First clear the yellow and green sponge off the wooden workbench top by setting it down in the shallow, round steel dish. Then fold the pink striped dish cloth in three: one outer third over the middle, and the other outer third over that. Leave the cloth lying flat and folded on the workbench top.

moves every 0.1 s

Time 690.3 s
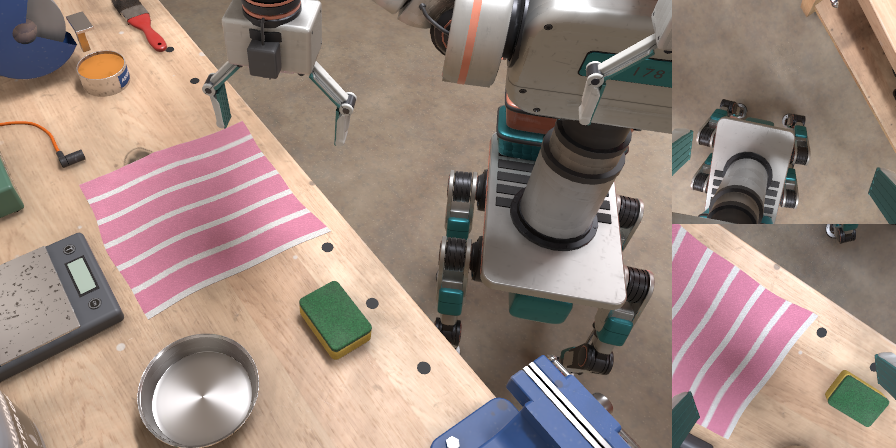C551 R485634399500600500598500480144e477591480 L594616383500600500402500520144e675575377

hold
R500499500 L500502500
Re501502500 L500505499e501502499
R500498501e502505500 L500510498501500500500e501505498
Re503508499 L500514497e500509495
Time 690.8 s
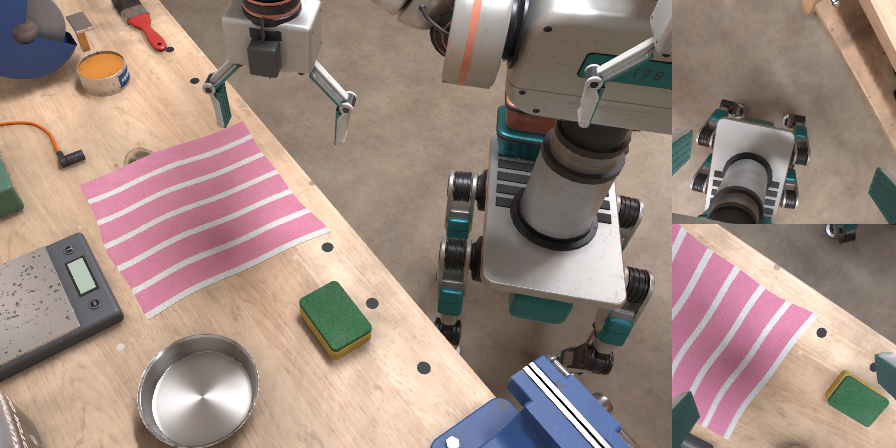C551 R485634400500600500598500480144e477591480 L594618383500600500402500520144e675576377

R500498500e504510498 L499518497501500500500e499514492
Re505512498 L499520499e499518490
Re506513497 L500522499e498521488
Re507514496 L500524499501500500500e498523486
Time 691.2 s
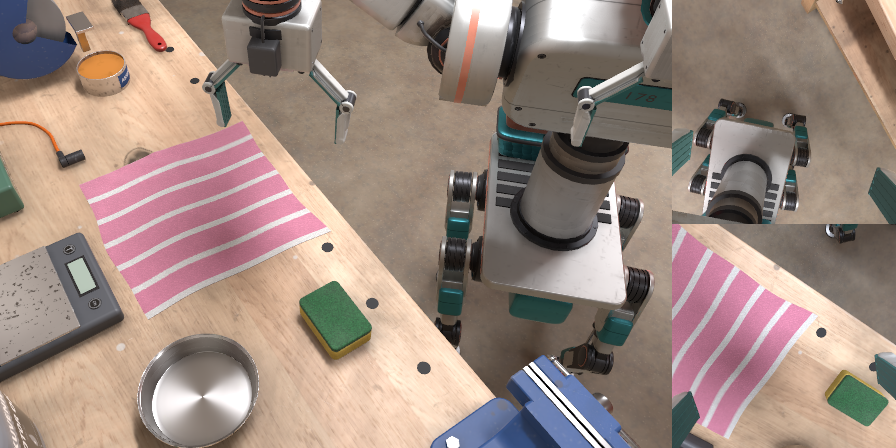C551 R485634400500600500598500480144e479595479 L594625382500600501402500520144e675582373

R500499500500500500500e508514496 L500525499e498525485
Re510514495 L500525500e497526485
Re511513495 L500524501e497525485
R500500500e511511495 L500523501e497524487
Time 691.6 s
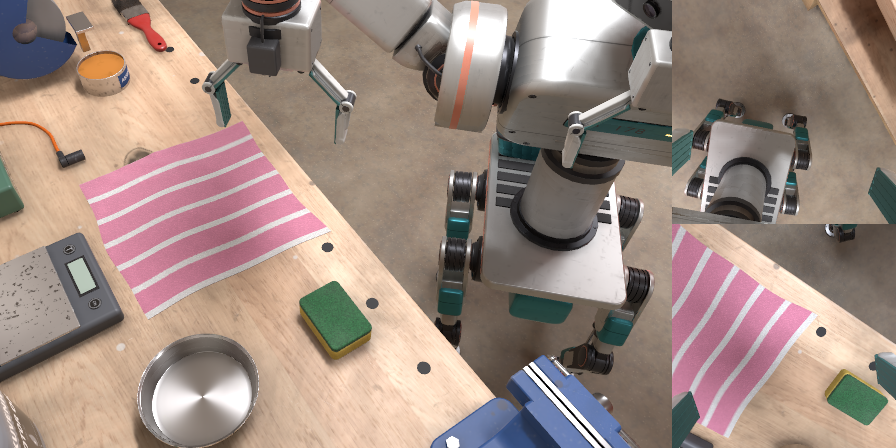C551 R485634399500600499598500480144e481600478 L594634381500600502402500520144e674591368

Re511510495 L500524498501500499500e496525485
R500501500e511508495 L499527494503500499500e495528481
Re509507495 L498529490505500499500e495529479
R500502499501500500500 L498526489505500499500e496525482
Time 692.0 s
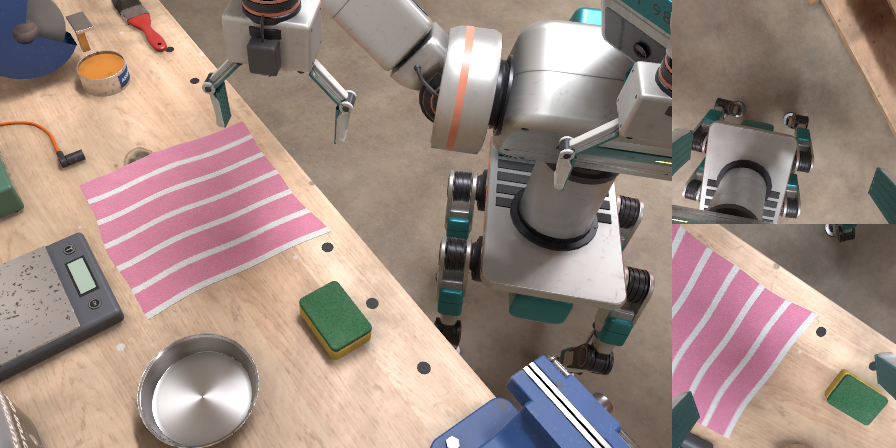C551 R485634399500600499598500480144e485604476 L594643380501600505402500520144e673600362

L498517493e497517488
hold
L500503499501500500500
L500502499
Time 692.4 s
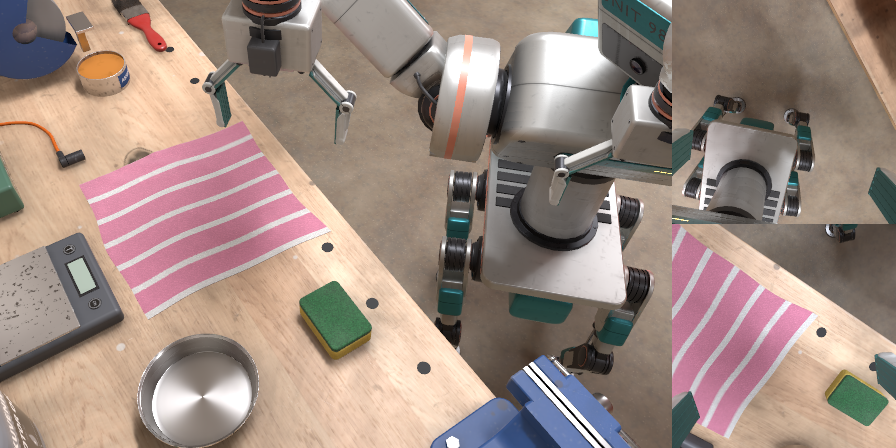C551 R485634400500600499598500480144e486605476 L593647378501600507402500520144e672604359

hold
hold
hold
R506506486500494500494
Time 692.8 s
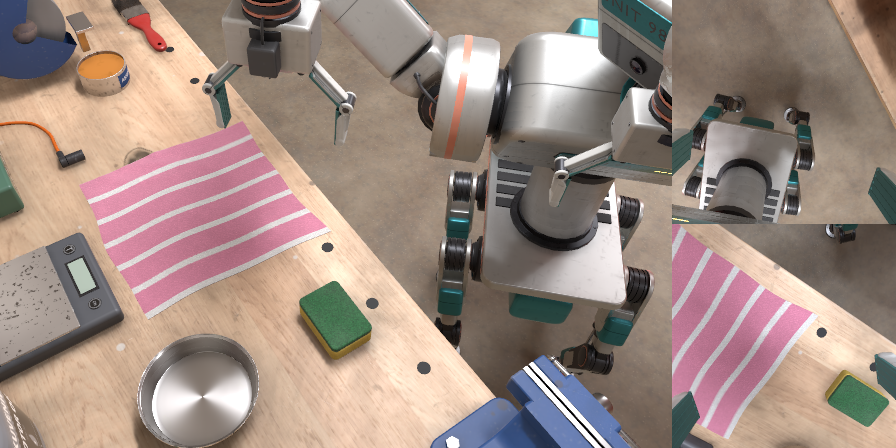C551 R485634399500600500598500480144e486605476 L593647378501600508402500520144e672604359

R512513472500487500487
R516519458500481500500
R519522453500478500493
R519523452500477500500
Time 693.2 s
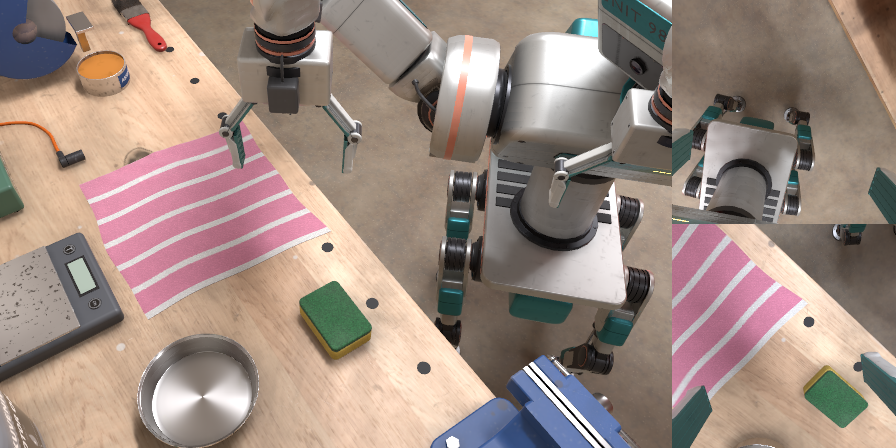C551 R490639388500600501600500498123e484604466 L593647378501600508402500520144e672604359

R520523453500476500493
R519524454499476499500
R518524455499476499493
R518524458499476499500
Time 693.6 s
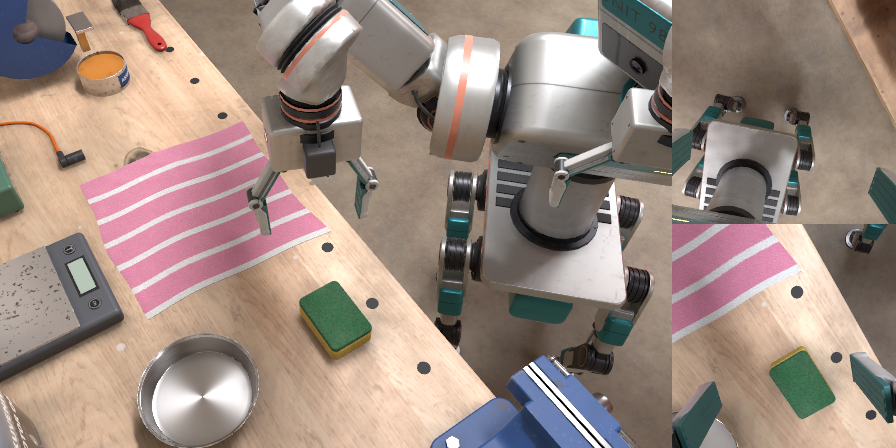C551 R496646374499600501597500523112e483603452 L593647378501600508402500520144e672604359

R517523460499477499495
R515522464499478499500e499505467
R513519469499481499500
R508513479499487500500
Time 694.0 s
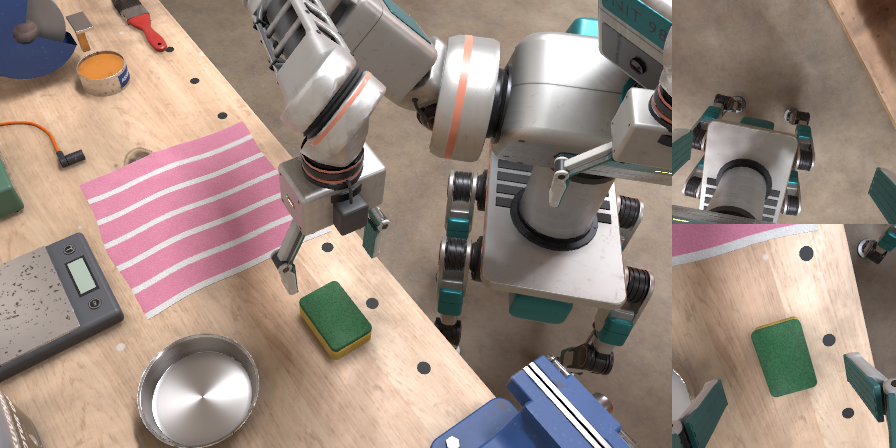C551 R502655360500600501586499551104e484604440 L593647378501600508402500520144e672604359

hold
hold
hold
hold
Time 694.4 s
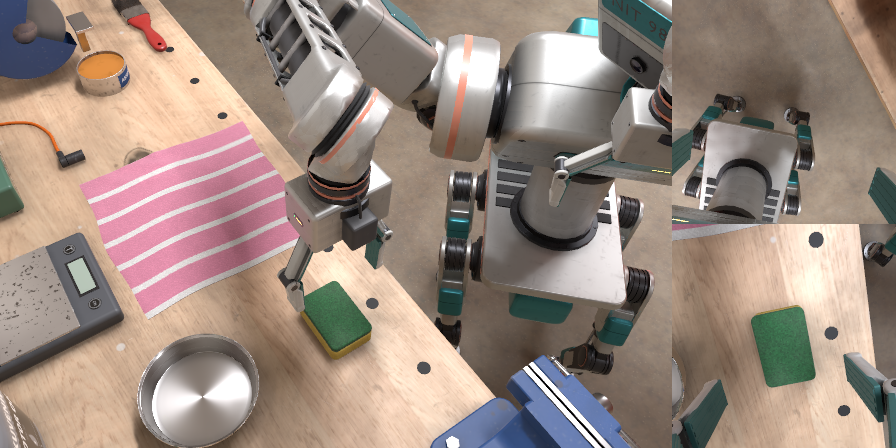C551 R503656357500600501583500555104e484604438 L593647378501600508402500520144e672604359

R500513500499500500492
R501524501499500500485
R500536502
R500540502
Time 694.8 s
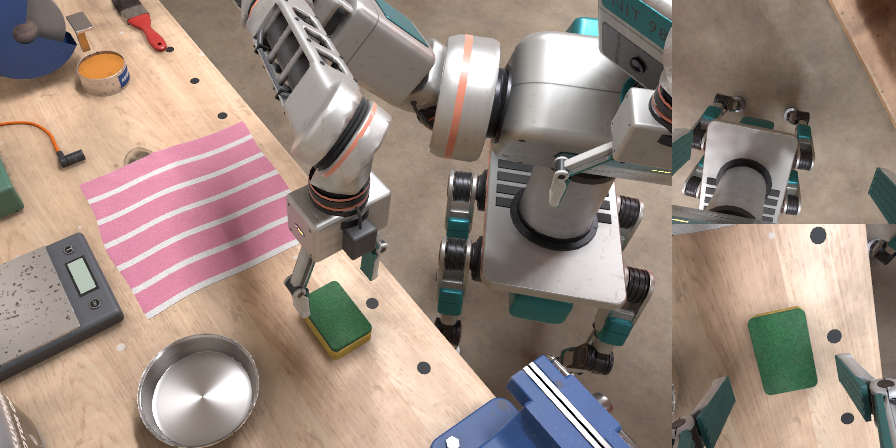C551 R503663357499600500583501555089e482607438 L593647378501600508402500520144e672604359

R501541502
R501538502
R500534501e488518496
R500529500e490515497
